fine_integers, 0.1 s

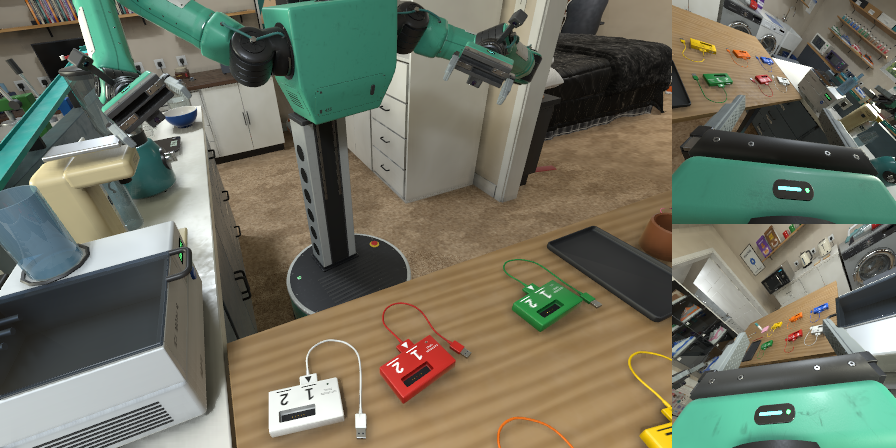R 376 -513 331, 97 21 -7, 16 -90 -41, 110. L 502 86 279, 53 -82 -22, -73 -57 39, 110. Camera 1013 -509 483, -73 35 -59, 48 87 -9
37626,-51304,33069,-20205,2140,-17934,11000,50240,8593,27868,18842,-5752,12059,11000

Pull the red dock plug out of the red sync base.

37644,-51291,33052,-20183,2136,-17953,11000,50259,8630,27844,18833,-5755,12065,11000
